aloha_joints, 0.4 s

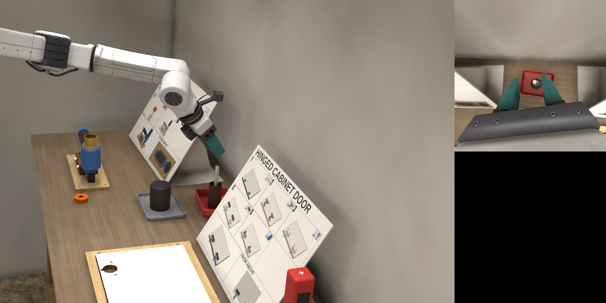R joints -40 72 90 65 -52 -53 141, 1034 48 187, 58 4 -81, 8 -100 0, 44. Torso joints 559. Base. Camera 243 -1468 909, 44 81 -39, 89 -45 7
[-0.704, 1.258, 1.569, 1.135, -0.908, -0.917, 2.464, 0.47, 0.559, 0.000, 0.000, 0.000]

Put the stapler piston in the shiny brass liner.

[-0.656, 1.223, 1.567, 1.045, -0.898, -0.855, 2.508, 0.47, 0.559, 0.000, 0.000, 0.000]
